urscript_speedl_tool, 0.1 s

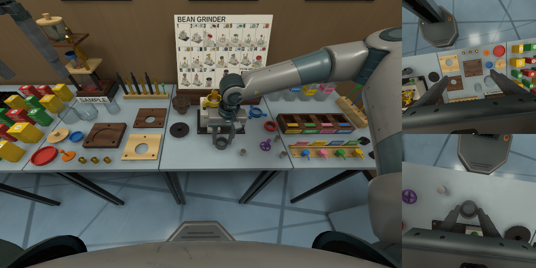R 90 513 361, -1 100 0, -100 -1 -1, 55. L -412 193 343, 0 100 0, -100 0 -1, 128. Base. Camera 544, 0 79 61, 100 0 0

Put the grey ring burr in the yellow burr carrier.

speedl(in_tool([-0.001, 0.000, -0.099, 0.00, 0.00, 0.00]), a=5) # right
rq_move(152) # right
speedl(in_tool([0.000, 0.000, 0.000, 0.00, 0.00, 0.00]), a=5) # left
rq_move(0) # left
set_base([0.000, 0.000, 0.00])
